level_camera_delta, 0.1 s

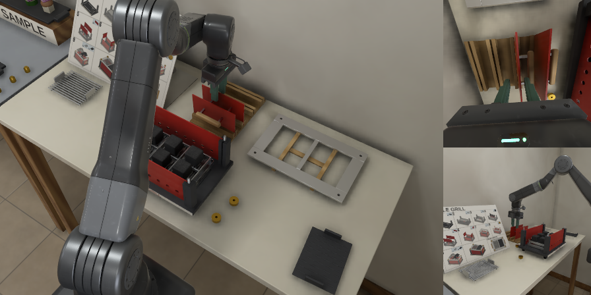R 7 888 921, 0 100 0, -55 0 -84, 30. Base. Camera 984, 1 78 63, 100 -2 0

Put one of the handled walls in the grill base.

R500500500500500500470 B500500500
